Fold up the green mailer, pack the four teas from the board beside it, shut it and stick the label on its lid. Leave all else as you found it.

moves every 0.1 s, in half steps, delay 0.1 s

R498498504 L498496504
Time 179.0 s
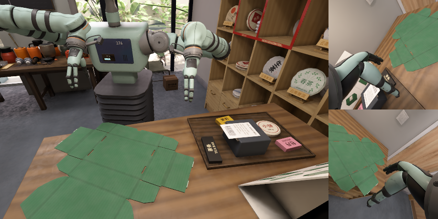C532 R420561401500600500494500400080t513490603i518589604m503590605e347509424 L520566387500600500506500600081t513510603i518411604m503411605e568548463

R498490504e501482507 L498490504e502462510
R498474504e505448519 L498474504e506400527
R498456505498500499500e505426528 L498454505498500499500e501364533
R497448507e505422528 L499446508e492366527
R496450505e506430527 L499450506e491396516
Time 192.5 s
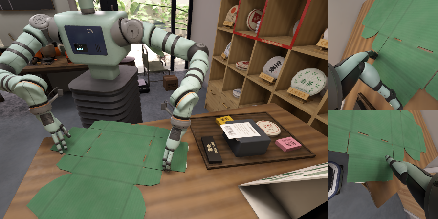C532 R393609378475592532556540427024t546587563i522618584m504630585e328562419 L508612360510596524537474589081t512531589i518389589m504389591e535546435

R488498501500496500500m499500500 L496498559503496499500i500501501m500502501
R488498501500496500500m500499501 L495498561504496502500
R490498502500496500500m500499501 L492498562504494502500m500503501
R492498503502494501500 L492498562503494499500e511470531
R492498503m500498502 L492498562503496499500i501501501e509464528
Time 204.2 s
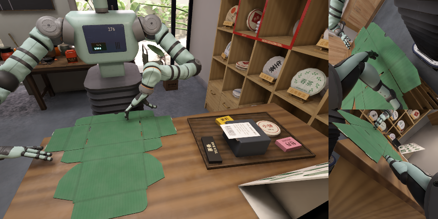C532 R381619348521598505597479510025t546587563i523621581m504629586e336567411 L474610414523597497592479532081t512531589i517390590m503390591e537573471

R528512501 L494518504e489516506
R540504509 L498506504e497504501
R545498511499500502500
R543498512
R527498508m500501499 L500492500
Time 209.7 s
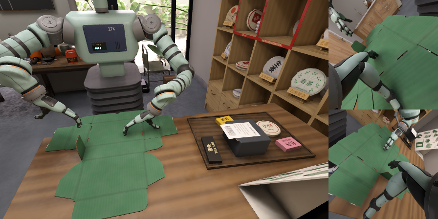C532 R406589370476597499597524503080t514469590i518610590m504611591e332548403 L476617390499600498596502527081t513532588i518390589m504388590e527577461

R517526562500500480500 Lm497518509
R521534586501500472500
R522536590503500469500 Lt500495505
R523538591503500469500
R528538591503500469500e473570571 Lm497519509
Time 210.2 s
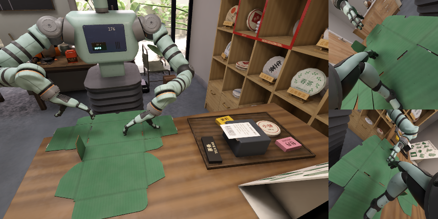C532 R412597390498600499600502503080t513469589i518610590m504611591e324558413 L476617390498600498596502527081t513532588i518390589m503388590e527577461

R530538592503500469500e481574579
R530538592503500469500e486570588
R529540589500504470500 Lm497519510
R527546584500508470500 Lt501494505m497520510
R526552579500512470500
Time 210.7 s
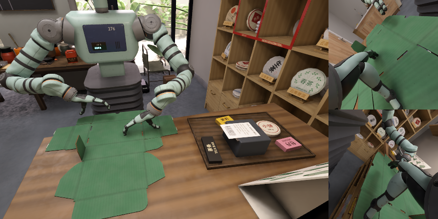C532 R421608416528596499596472501080t513469589i518610590m504611591e319577436 L476617390498600498596502527081t513532588i518390589m503388590e527577461

R524556574499516471500
R526558566499520473500e518542634
R529558554499524478500
R528558536497526486500 Lt501494506m498521510
R525556518499528493500
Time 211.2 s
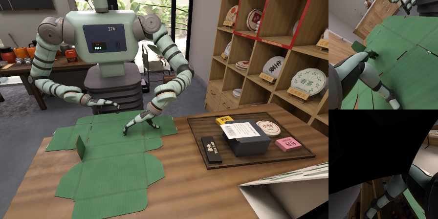C532 R429624434550586491585449484080t513469589i518610590m504611591e323590471 L476617391498600498596502527081t512532588i518390589m503388590e527577461

R522542490499524497500
R518524464500518500500
R510490456 Lt502494506
R504452465502498501500m498500499
R502434470502486505500m498502498 Lm500522509
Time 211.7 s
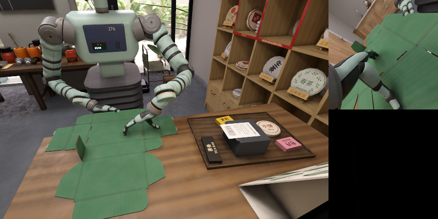C532 R433629429550585482580447472080t513469589i518610590m506608593e333595482 L476617391498600498596502527081t512532589i518390589m502388590e527577461

R500432465505478513500e495504428 Lt503493505
R498438460506476520500m497506496e499502403
R500448456506478527500m497507496e506498391
R500454454506482531500m497507495
R502456455505484533500m497507496 Lm500522510
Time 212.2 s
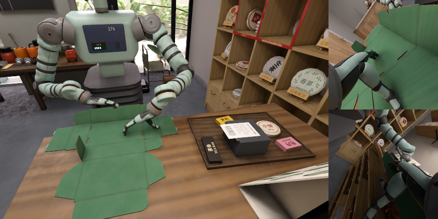C532 R432614421536593494592463487080t513469589i518610590m504609592e333596463 L476617390498600498596502527081t513532588i518390589m503389590e527577461

R503460458506490536500
R503468462505496537500m497505497 Lt502493506
R504472465504500537500
R506474466504500537500m497503498
R508480462503504538500m495502498
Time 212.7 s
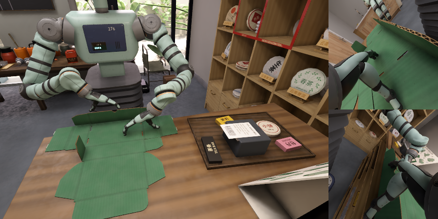C532 R432606412504600499600496493080t513469589i518610590m505612590e340589432 L476617390498600498596502527081t513532588i518390589m503389590e527577461

R511486461503508538500 Lm500523509
R512494464504510537500m494501500
R513502466505512533500m494500500e553464449
R509504474503510523500m494499501
R503506484501506513500m493499501 Lt501493506
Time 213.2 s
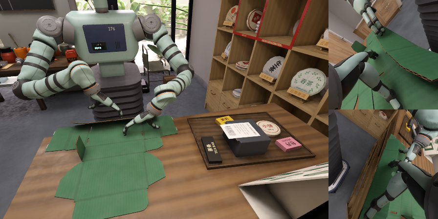C532 R434603405474597503596526489080t513469589i518610590m507613589e354577411 L476617390498600498596502527081t513532588i518390589m503389590e527577461

R481498503500498504500m490500502
R455482528500490500500m489500502
R432482540500484496500m491497503
R418496538501482494500e411508544
R409512528501482492500m497497502e401514566
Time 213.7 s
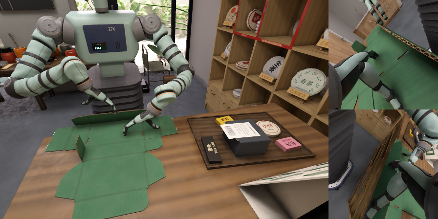C532 R426600410475597501597525496080t513469589i518610590m499612590e345575412 L476617390498600498596502527081t514532588i518390589m504389590e527577461

R402522518502482490500m500498501e393506580
R402524505501484494500m503499501e397494581 Lm500524510
R402526490501486498500m506500500e411480574
R403526477502488501500m505501499e424470565 Lt501492507
R404524471501490503500m504501499e435468559
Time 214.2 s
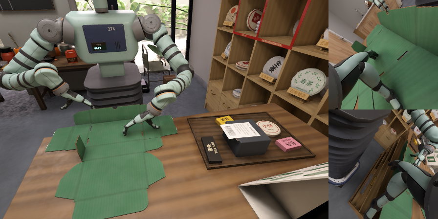C532 R397607413483599498598517513080t513469589i518610590m501610592e319575433 L476617390498600498596502527081t513532588i518390589m504389590e527577461

R429518478499494502500e459476539
R470508489
hold
hold
hold
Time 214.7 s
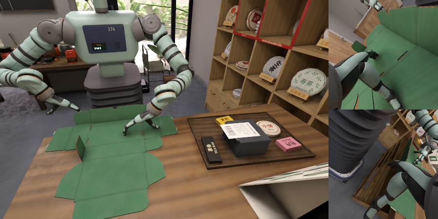C532 R385610410483599497597517516080t513469589i518610590m504611591e309570443 L476617390498600498596502527081t513532588i518390589m504389590e527577461

Lt500492507
hold
R506500496
hold
R504498495 Lt500492506
hold
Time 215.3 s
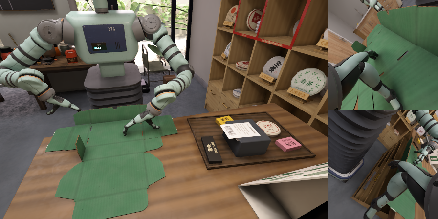C532 R385610410483598496597517516080t513469589i518610590m504611591e310571442 L476617390498600498596502527081t513532589i518390589m504389590e527577461

hold
R500500496 Lm499524510
R491504485
R485506469
R496500450
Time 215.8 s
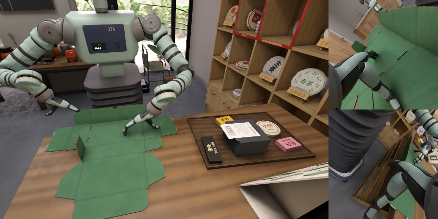C532 R384611407483599497597517516080t513469589i518610590m504611591e310570442 L476617390498600498596502527081t513532588i518390589m503389590e527577461

R513492436 Lm500524510
R531482435e538502444
R545476441m499500500e544502440
R557478455500500500500e549504443 Lt501491507
R566482468
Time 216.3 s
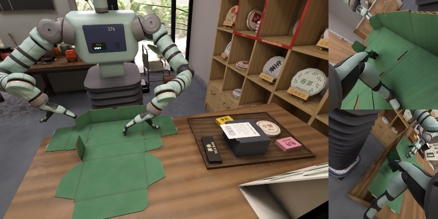C532 R390607392483598497597517517080t513469589i518610590m504610591e317570430 L476617390498600498596503527081t513532588i518390589m503389591e527577461

R574490480
R575500494m499501499
R563508521m499501499
R549514543e528528506
R534516548
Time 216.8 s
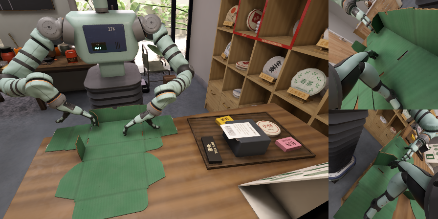C532 R407607391482598497597518516080t513469589i518610590m503611591e330573419 L476617390498600498596503527081t513532588i518390589m504389590e527577461

R519514541m501500500
R507510525
R499500502i501501499 Lt500491507
R483488469
R461476444
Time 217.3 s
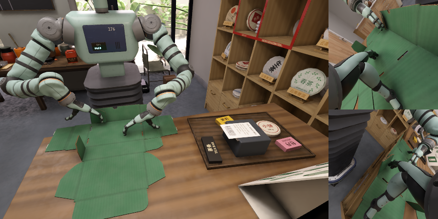C532 R412610399483598497597517516080t513469589i517610590m504611590e332577422 L476617390498600498596503527081t513532588i518390589m504389591e527577461

R437476449 Lm499525510
R429480469e453474517 Lt500491508
R454488486i500499500
R485496495
hold
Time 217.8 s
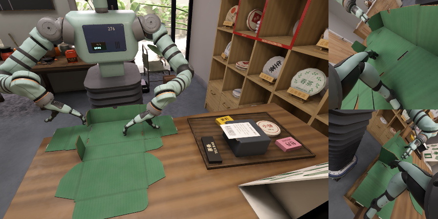C532 R397605389484599497597517517080t513469589i518610589m504611590e323570423 L475617390498600498596502527081t513532589i518390589m503389591e527577461

R503500497 Lt500491507
hold
hold
R534492471502502496500
R566484444501506492500
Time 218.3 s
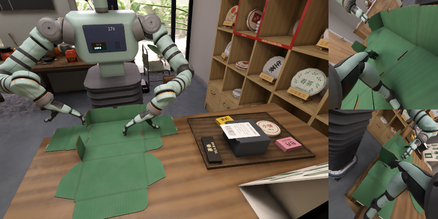C532 R398604389484599497597517516080t513469589i518610589m504611590e323570423 L475617390498600498596502527081t513531589i518390589m503389591e527577461

R576482435502508490500 L505530502
R576484435503508488500
R576482435501506487500e575506463
R576482435501506487500
R578482436501508487500 Lt501491507m500524509
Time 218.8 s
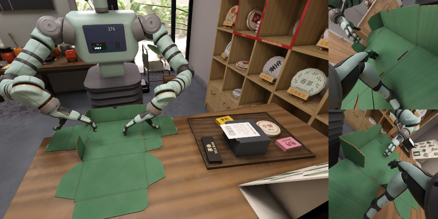C532 R417600373492600500599508511080t513469589i518610589m504611590e342571410 L475617390498600498596502527081t513531589i518390589m503389591e527577461

R578482436499508488500
R574482436499508488500
R568486434500508489500 Lt500490507
R555502428500506491500
R538522429
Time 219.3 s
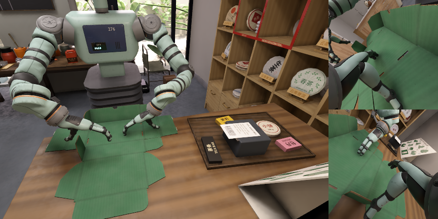C532 R439596353504600503600496504080t513469589i518610589m504611590e364566401 L476617390498600498596503527081t513532588i518390589m504389591e527577461

R520550454
R507572479 Lt500490508
R500572496
R498562505
R499538513
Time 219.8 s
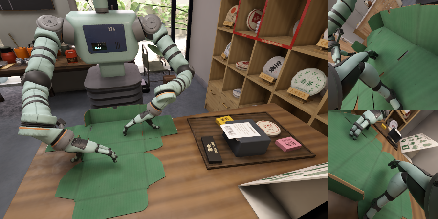C532 R442612345505600502600495503080t513469589i518610589m504611590e377563401 L476617390498600498596503527081t513532588i518390589m504389591e527577461

R497510516
R495494517499500502500
R497486516
R497474521499494502500
R496464529497486503500
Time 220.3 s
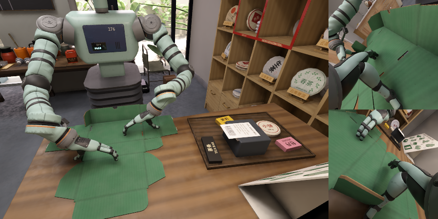C532 R441613350504600501600496503080t513469589i518610589m504611590e373568403 L476617390498600498596503527081t513532588i518390589m504389591e527577461

R496470535491480505500t501499500
R495480537485476509500 Lt499490508m498524509
R495484537484474512500t506499499
R493490536483476514500
R494492534483476514500t511499499
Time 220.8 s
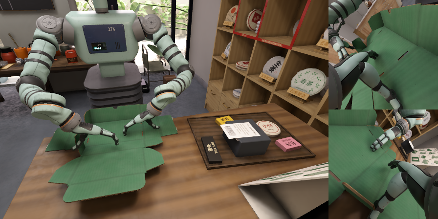C532 R439606358498599490597504523080t505469589i518610589m504611590e367569404 L475617390498600498596503527081t513532588i518390589m504389591e527577461

R494496534480478515500t512499500
R494500533478482516500t512499500
R495502531478488516500t512499500
R498504519487494510500t512499500
hold
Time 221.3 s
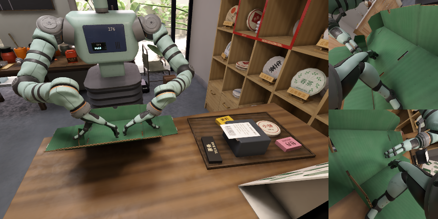C532 R437605367487594469588525539080t511469588i518610589m504611590e363570404 L475617390498600498596502527081t513532589i518390589m504389591e527577461

hold
R500504500
R498504504498502499500t508500500
R496510520489500506500 Lt500489508
R491516535480498511500
